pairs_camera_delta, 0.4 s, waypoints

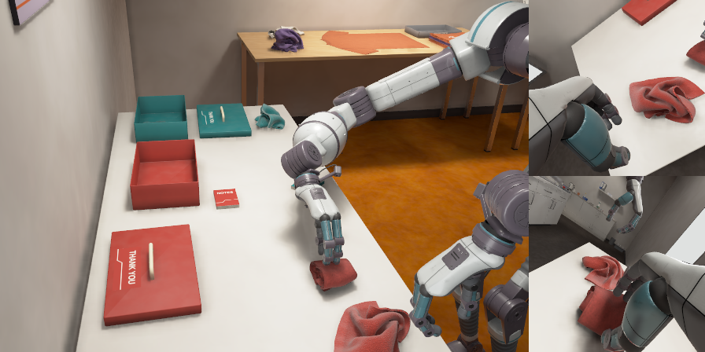R 154 188 1201, 6 99 12, 19 10 -98, 62, tips 22 17 153, 30 98 154, 6 99 154. L 326 249 871, 23 84 50, 96 -29 5, 41, tips 22 -27 153, 29 -89 155, 6 -89 154. Base. Camera 789, 2 -88 -47

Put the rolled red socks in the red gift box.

R: position x=+1 y=+21 z=+10 rotation rx=-9.0 ry=+0.5 rz=-1.5 grip=-2 thumb thumb_x=+0 thumb_y=+2 thumb_z=+0 index index_x=+0 index_y=-2 index_z=+0 middle middle_x=+0 middle_y=-1 middle_z=+0 | L: position x=+0 y=+0 z=+0 grip=-1 thumb thumb_x=+0 thumb_y=+0 thumb_z=+0 index index_x=+0 index_y=+0 index_z=+0 middle middle_x=+0 middle_y=+0 middle_z=+0 | base forward=+0 left=+0 turn_left=+0.0
